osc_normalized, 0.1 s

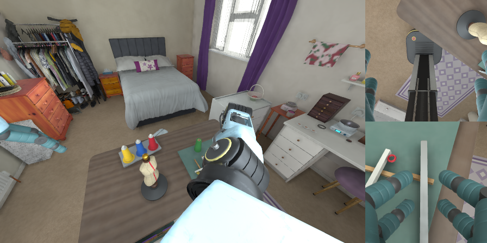R 67 -505 85, -23 -73 -64, -95 30 0, 26, tips 19 -21 131, 19 21 131, -19 21 131, -19 -21 131. L 451 -13 547, 0 0 -100, 0 -100 0, 112, tips 19 66 131, 19 -66 131, -19 -66 131, -19 66 131. Base. Head -60 39. Camera 107 -64 772, 38 -67 -64, -87 -50 1

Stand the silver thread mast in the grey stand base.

[0.004, -0.006, -0.063, 0.000, 0.000, 0.000, 0.53, 0.000, 0.000, 0.000, 0.000, 0.000, 0.000, 0.000, 0.000, 0.000, 0.000, 0.000, 0.000, 0.000, 0.000, 0.000, 0.000, 0.000, 0.000, -1.00, 0.000, 0.000, 0.000, 0.000, 0.000, 0.000, 0.000, 0.000, 0.000, 0.000, 0.000, 0.000, 0.000, 0.000, 0.000, 0.000, 0.000]
